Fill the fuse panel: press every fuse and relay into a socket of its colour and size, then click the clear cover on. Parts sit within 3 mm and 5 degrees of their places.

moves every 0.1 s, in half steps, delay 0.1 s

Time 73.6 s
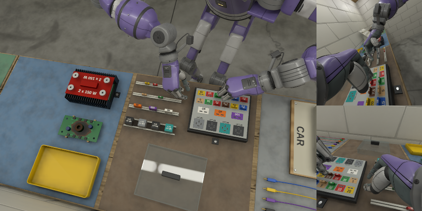C567 R500691340546587483467499406007t515530624i515562626m507543571r490541564e431643427 L537685334465594505593534512000t521456581i517452625m506457574r490460566e644648361

R399512511492498503500e470508574 L485502490
R426528508i500499500m499500502 L487500489
R458544504m499501502 L489500489
R482544502m500501501 L493504491
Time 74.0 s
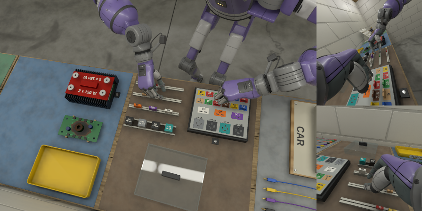C567 R483694342545587480468494405006t515532624i515562626m506543573r490540566e427645437 L535685332465594505593534512000t521456581i517452625m506457574r490460566e642647359

R494530501 L493502493
R500514500
hold
hold
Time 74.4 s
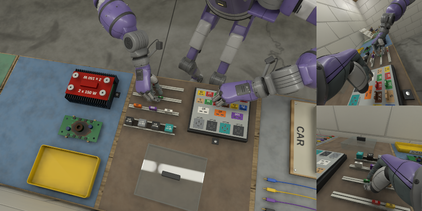C567 R480701342545587480468495405006t515531624i516562626m506544574r490540566e426649438 L533686330465594505593534512000t521456581i517452625m506457574r490460566e641647357

hold
R498500500
R498500500500498500500
R498500498
hold
